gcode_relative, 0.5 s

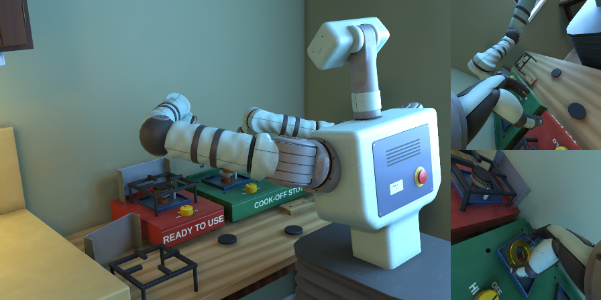R 649 -76 160, 2 1 -100, 97 26 2, 47, tips 14 11 104, 20 70 105, 5 70 105. L 515 112 253, -1 -3 -100, 13 99 -3, 50, tips 13 -8 104, 20 -71 105, 6 -71 106. Base. Camera -661 1021 724, 74 -61 -28, -64 -76 -4

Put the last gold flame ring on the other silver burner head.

T1 G91 G1 X57.3 Y-28.9 Z-8.8 A0.0 B0.0 C0.0 S32.2
T2 G91 G1 X0.0 Y0.0 Z0.0 A0.0 B0.0 C0.0 S50.1
